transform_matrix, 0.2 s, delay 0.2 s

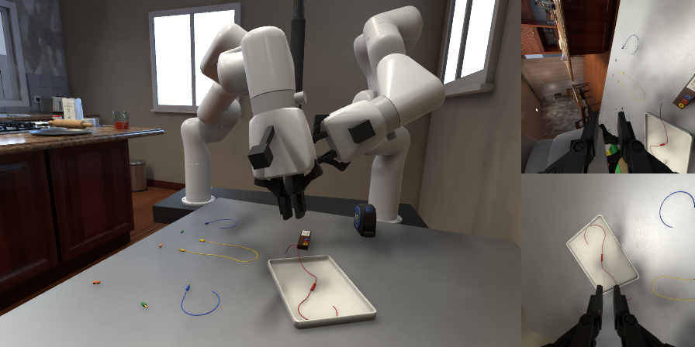R 630 93 952, 15 24 -96, -16 -95 -26, 14. L 488 107 1014, 26 -84 -48, -9 48 -88, 26. Camera 1123 150 1113, -95 -22 -22, -23 97 2
right matrix: 0.976 -0.158 0.148 0.630 -0.190 -0.953 0.237 0.093 0.104 -0.259 -0.960 0.952; gripper: 0.014
left matrix: -0.962 -0.089 0.259 0.488 -0.270 0.476 -0.837 0.107 -0.049 -0.875 -0.482 1.014; gripper: 0.026

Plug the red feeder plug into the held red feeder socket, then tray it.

done
